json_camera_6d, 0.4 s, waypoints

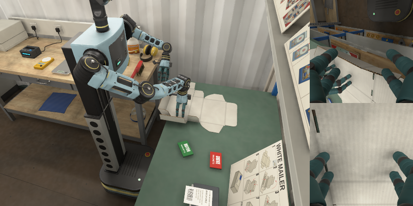R 173 37 1372, 5 74 67, 27 -66 70, 99, tips 19 -58 131, 19 57 131, -19 57 131, -19 -57 131. L 57 -165 1495, -13 99 7, 25 -4 97, 75, tips 19 47 131, 19 -45 132, -19 -45 132, -19 44 132. Base. Camera 1846, -6 -74 -67
{"right": {"position": [0.173, 0.037, 1.372], "rotation": [-0.961, -0.144, 0.237, 0.272, -0.658, 0.702], "gripper": 0.099, "thumb": [0.019, -0.058, 0.131], "index": [0.019, 0.057, 0.131], "middle": [-0.019, 0.057, 0.131], "ring": [-0.019, -0.057, 0.131]}, "left": {"position": [0.057, -0.165, 1.495], "rotation": [-0.959, -0.142, 0.244, 0.252, -0.035, 0.967], "gripper": 0.075, "thumb": [0.019, 0.047, 0.131], "index": [0.019, -0.045, 0.132], "middle": [-0.019, -0.045, 0.132], "ring": [-0.019, 0.044, 0.132]}, "base": [0.000, 0.000, 0.000]}

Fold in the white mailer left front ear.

{"right": {"position": [0.177, 0.055, 1.387], "rotation": [-0.961, -0.139, 0.240, 0.271, -0.662, 0.699], "gripper": 0.098, "thumb": [0.019, -0.058, 0.131], "index": [0.019, 0.058, 0.131], "middle": [-0.019, 0.057, 0.131], "ring": [-0.019, -0.057, 0.131]}, "left": {"position": [0.065, -0.139, 1.519], "rotation": [-0.960, -0.145, 0.241, 0.235, 0.053, 0.970], "gripper": 0.084, "thumb": [0.019, 0.050, 0.130], "index": [0.019, -0.050, 0.131], "middle": [-0.019, -0.050, 0.131], "ring": [-0.019, 0.050, 0.131]}, "base": [0.000, 0.000, 0.000]}
